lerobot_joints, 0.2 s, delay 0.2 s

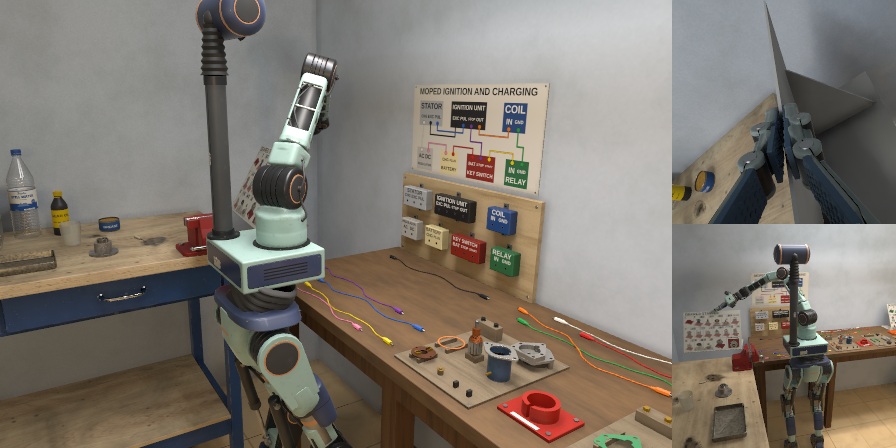R joints -30 33 28 90 65 33 114, 324 649 373, -17 87 -47, 86 -10 -49, 2. Torso joints 406. Base. Camera -521 -1186 599, 50 83 -25, 86 -52 0
{"j1.pos": -30.1, "j2.pos": 33.0, "j3.pos": 28.1, "j4.pos": 90.1, "j5.pos": 64.6, "j6.pos": 33.5, "j7.pos": 113.5, "grip.pos": 2, "t1.pos": 405.8, "forward.pos": 0.0, "left.pos": 0.0, "turn_left.pos": 0.0}

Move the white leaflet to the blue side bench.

{"j1.pos": -46.7, "j2.pos": 42.3, "j3.pos": 21.9, "j4.pos": 72.8, "j5.pos": 56.8, "j6.pos": 28.3, "j7.pos": 128.2, "grip.pos": 0, "t1.pos": 405.9, "forward.pos": 0.0, "left.pos": 0.0, "turn_left.pos": 0.0}
